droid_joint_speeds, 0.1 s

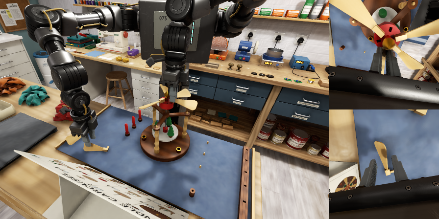R joints 95 34 -124 91 -59 4 56, 542 -310 66, -1 1 -100, -100 -1 1, 32. L joints 119 1 -113 104 -62 23 -92, 459 21 256, -1 1 -100, -97 26 1, 10. Torso joints 825. Camera 990 40 587, -80 -8 -59, -12 99 3

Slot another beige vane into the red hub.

[-0.22, -0.06, -0.02, -0.20, 0.13, -0.08, -0.10, 0.71, 0.00, -0.01, -0.01, -0.02, 0.00, 0.01, -0.02, 1.00, -0.001]
